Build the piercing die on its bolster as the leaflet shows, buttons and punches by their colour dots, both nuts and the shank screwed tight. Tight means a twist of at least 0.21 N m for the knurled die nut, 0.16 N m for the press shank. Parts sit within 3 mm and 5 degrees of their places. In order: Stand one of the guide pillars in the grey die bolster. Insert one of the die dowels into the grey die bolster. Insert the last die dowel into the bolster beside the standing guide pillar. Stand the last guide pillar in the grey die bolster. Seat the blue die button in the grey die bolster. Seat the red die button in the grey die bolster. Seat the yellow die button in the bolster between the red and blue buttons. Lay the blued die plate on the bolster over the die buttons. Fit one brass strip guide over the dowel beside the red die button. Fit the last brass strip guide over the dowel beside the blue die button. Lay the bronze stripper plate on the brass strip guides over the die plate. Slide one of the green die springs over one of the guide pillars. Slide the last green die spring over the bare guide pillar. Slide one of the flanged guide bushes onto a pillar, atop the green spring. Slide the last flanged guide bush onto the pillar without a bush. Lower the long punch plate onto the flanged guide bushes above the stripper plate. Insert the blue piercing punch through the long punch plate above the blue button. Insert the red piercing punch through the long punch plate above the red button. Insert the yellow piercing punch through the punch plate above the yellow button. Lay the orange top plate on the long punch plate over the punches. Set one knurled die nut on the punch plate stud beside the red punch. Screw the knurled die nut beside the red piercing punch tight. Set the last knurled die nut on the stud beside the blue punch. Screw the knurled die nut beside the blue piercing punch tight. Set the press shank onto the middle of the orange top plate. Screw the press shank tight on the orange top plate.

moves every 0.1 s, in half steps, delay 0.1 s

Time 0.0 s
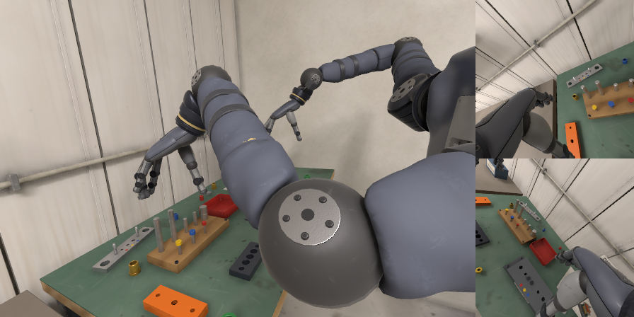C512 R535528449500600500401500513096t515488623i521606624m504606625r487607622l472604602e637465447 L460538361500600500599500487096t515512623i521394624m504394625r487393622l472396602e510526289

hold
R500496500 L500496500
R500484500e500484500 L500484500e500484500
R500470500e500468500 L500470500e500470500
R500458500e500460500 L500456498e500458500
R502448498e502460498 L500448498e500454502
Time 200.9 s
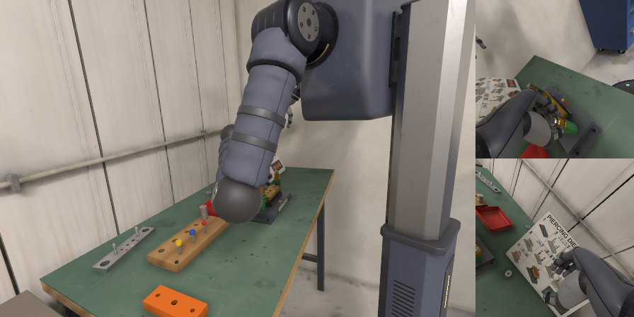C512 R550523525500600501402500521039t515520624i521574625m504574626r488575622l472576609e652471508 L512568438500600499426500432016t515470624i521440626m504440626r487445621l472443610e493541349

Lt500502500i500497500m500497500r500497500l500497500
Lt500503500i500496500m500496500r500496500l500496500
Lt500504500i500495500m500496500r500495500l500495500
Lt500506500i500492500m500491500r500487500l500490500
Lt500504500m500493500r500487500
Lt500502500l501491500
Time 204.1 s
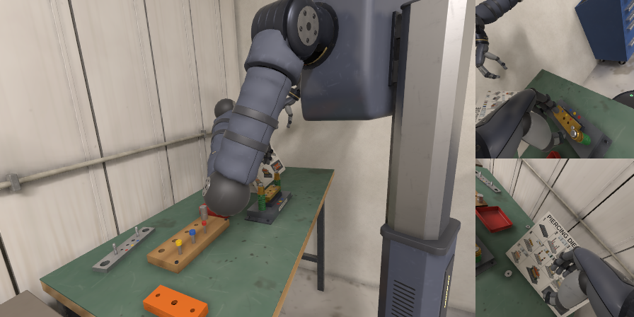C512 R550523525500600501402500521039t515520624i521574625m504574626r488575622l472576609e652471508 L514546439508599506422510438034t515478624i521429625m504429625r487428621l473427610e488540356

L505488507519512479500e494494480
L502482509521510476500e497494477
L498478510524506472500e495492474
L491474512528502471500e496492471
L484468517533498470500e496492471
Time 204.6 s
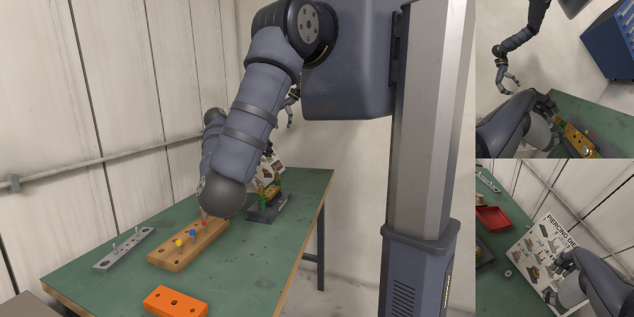C512 R550523525500600500402500521039t515520624i521574625m504574626r488575622l472576609e652471508 L516542442531592524423539450034t515478624i521429625m504429625r487428621l473427610e486538350

L472462519533492468500e494488470
L457456522535486469500e494486468
L442454523537478471500e494486468
L426452523537470471500e495484466
L406452521536462473500e493482466
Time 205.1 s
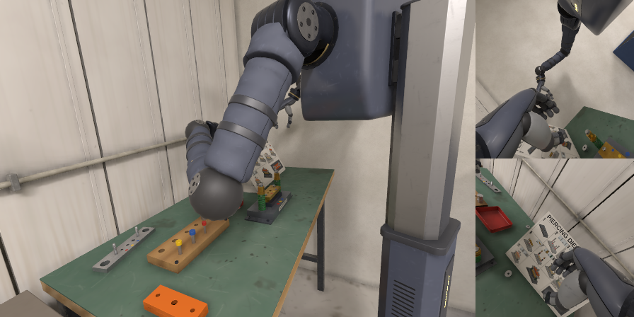C512 R550523525500600500402500521039t515520624i521574625m504574626r488575622l472576609e652471508 L505529449548567557444573460034t515478624i521429625m504429625r487428621l473427610e484534342

L384452519534454476500e493482466
L365458513529446477500e493480466
L348466505523440478500e493476464
L334476494514434481500e493474464
L324486480506430483500e492472461
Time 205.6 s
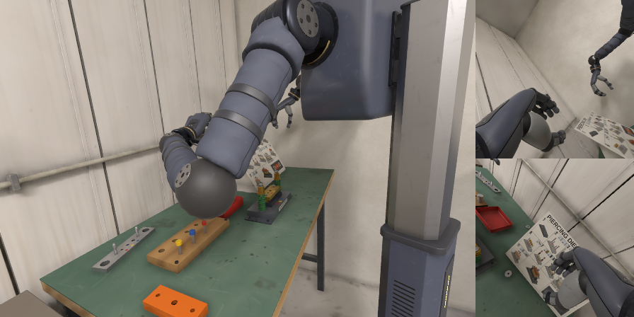C512 R550523525500600501402500521039t515520624i521574625m504574626r488575622l472576609e652471508 L468516453522539589481591465034t515478624i521429625m504429625r487428621l473427610e482529332

L321498465498428481500e490470461
L324510451490428480500e489466463
L335524439480430479500e489464465
L355538431472436478500e489462467
L379546426466444475500
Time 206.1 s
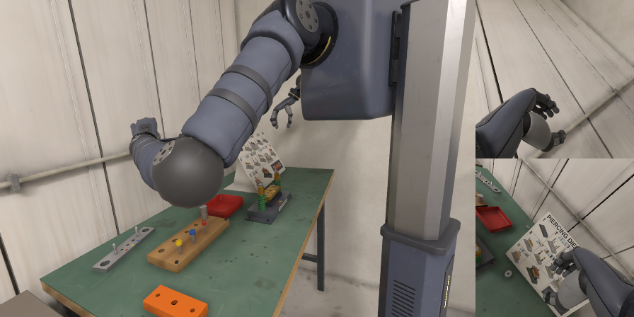C512 R550523525500600501402500521039t515520624i521574625m504574626r488575622l472576609e652471508 L419519440472548583523587457034t515478624i521429625m504429625r487428621l473427610e478519322

L404550423463452474500
L428552424461460473500e486466477
L448552426461468471500e490470481
L468552430461474469500e489470485
L483546435461480471500e486468487
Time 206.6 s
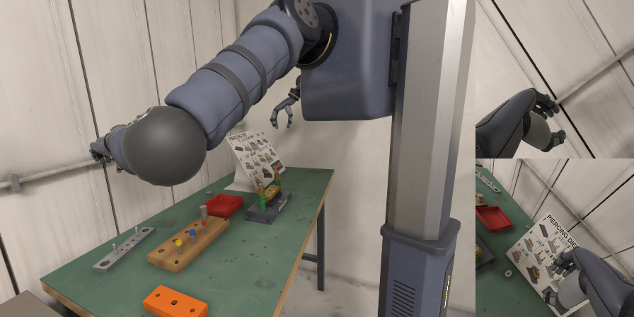C512 R550523525500600501402500521039t515520624i521574625m504574626r488575622l472576609e652472508 L398534418463580547561559447034t515478624i521429625m504429625r487428621l473427610e474509315

L496542440463486472500e486468489
L505536446467490473500e488470491
L512528451471494473500e489474494
L517522457472498476500e489476494
L520518465476500479500e489478496
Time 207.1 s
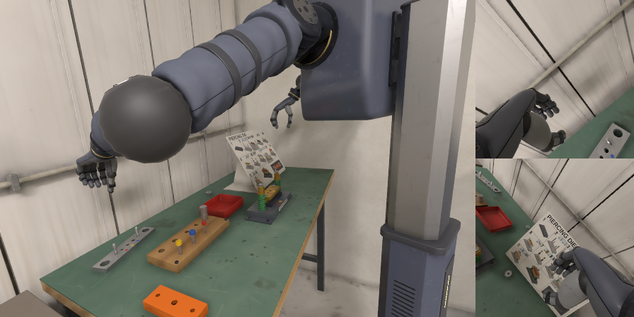C512 R550523525500600501402500521039t515520624i521574625m504574626r488575622l472576609e652471508 L399545402481596519577526442034t515478624i521429625m504429625r487428621l473427610e471501312

L520514472479500481500e490480498
L517508477485502485500e492484500
L514506482488502487500e494488499
L511504488491500492500
L506500493495500495500
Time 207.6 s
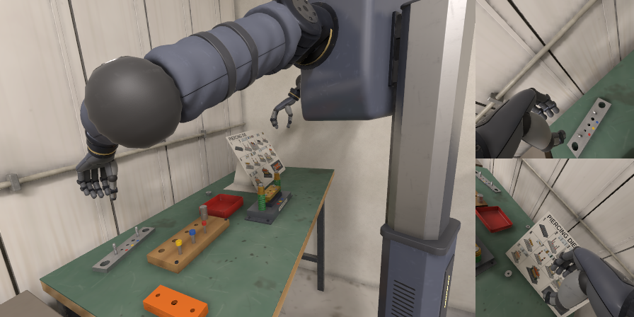C512 R550523525500600501402500521039t515520624i521574625m504574626r488575622l472576609e652471508 L405548394499600501579502439034t515478624i521429625m504429625r487428621l473427610e469496312

hold
L500500500
hold
hold
L501512516500494502500t500505500i500495500m500495500r500495500l500495500
L501530533500488502500t500513500i500487500m500487500r500487500l500487500
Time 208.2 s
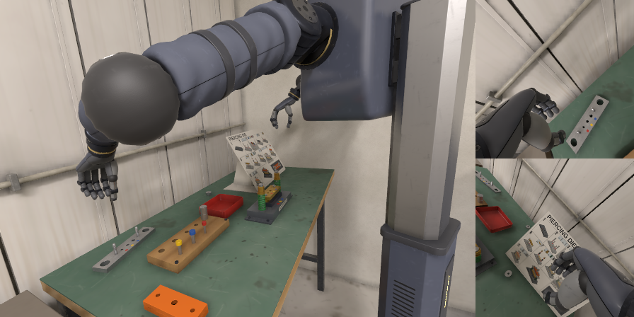C512 R550523525500600501402500521039t515520624i521574625m504574626r488575622l472576609e652472508 L405548393500600500579500439034t515478624i521429625m504429625r487428621l473427610e469495312

L501556535500482500500t500514500i500486500m500486500r500486500l500486500
L500580529502476500500
L502594521502472500500l500497499
L501600513500472500500
L502594509500474502500l500498499
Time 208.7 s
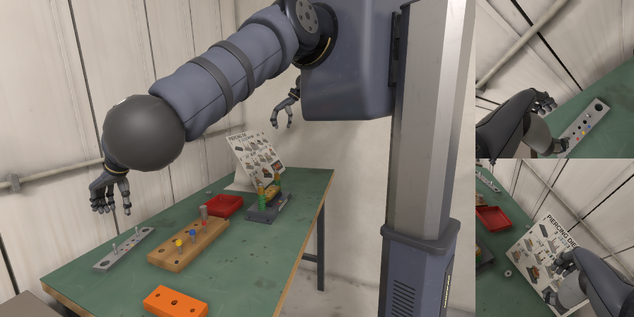C512 R550523525500600501402500521039t515520624i521574625m504574626r488575622l472576609e652472508 L405563401500600500588500452062t515491624i521415625m504415625r487414621l473412609e468507321

L503582507500478502500l499497499
L502566502500482502500l499497499
L502548500500488500500
L502526500500494500500
L500508498l500497499
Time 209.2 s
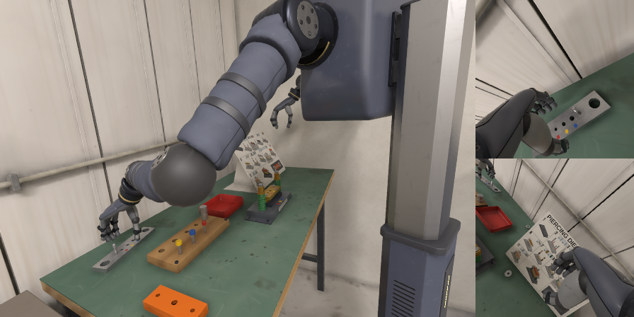C512 R550523525500600501402500521039t515520624i521574625m504574626r488575622l472576609e652472508 L405586402500600500596500472064t515493624i521414625m504414625r487414621l473415610e475523330

hold
Ll499497499
L500502500
L498512500502498500500
L498524500l500497499
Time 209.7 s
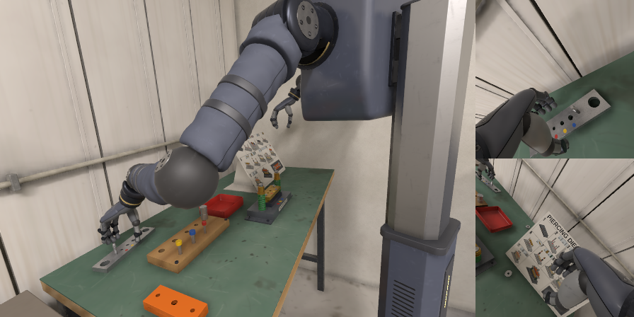C512 R550523525500600501402500521039t515520624i521574625m504574626r488575622l472576609e652472508 L405587402500600500596500473064t515493624i521414625m504414625r487414621l473415610e475523331

L498526500l500497499
L500522502
L500512500
Ll499497499
hold
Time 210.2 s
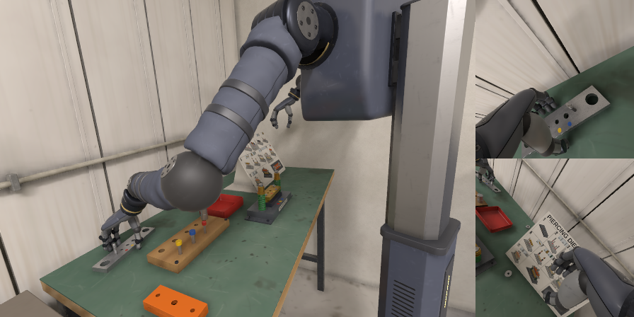C512 R550523525500600501402500521039t515520624i521574625m504574626r488575622l472576609e652472508 L405592402500600500597500474064t515493624i521414625m504414625r487414621l474416611e477526333

L500500500l499497499
Lt500495500i500504500m500504500r501504500
Li500505500m500505500r501505500l499498499
Lt500495500i500505500m500505500r500505500l499498499
Lt500495500i500505500m500505500r500505500l499497498
Lt500496500i500505500m500505500r500505500l499496498
Lt500496500i500505500m500505500r500505500l499496498
